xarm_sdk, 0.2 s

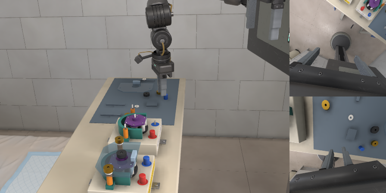R 430 -251 86, 0 0 -100, 8 -100 0, 26. L 256 141 403, 0 0 -100, 0 -100 0, 110. Base. Camera 684 932 623, -14 -90 -42, -98 18 -4
right.set_servo_cartesian([429.7, -250.6, 86.3, -179.9, -0.3, 4.7])
right.set_gripper_position(203)
left.set_servo_cartesian([255.8, 141.4, 402.9, 180.0, 0.1, 0.0])
left.set_gripper_position(850)
base.move(0.0, 0.0, 0.0)

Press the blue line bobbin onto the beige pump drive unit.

right.set_servo_cartesian([411.6, -300.2, 74.1, -180.1, -0.2, 4.7])
left.set_servo_cartesian([255.6, 142.1, 403.0, 180.0, 0.0, 0.0])
base.move(-0.1, 0.0, 0.0)
